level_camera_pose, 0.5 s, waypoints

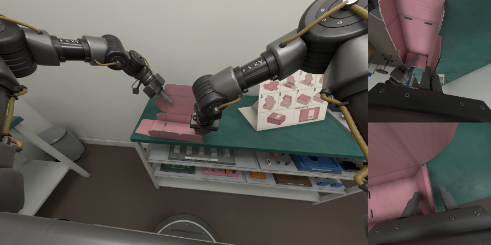R 88 443 387, 7 91 42, 99 0 -17, 50. L -67 341 478, 63 77 -10, 17 -1 99, 2. Base. Head 6 46. Camera 484, 0 71 70, 100 0 0
R522611347507591542599500483050 L483585370563577490517499599002 B500500500 E500500

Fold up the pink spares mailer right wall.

R522611347508591542598500482000 L483587369563577489517500599000
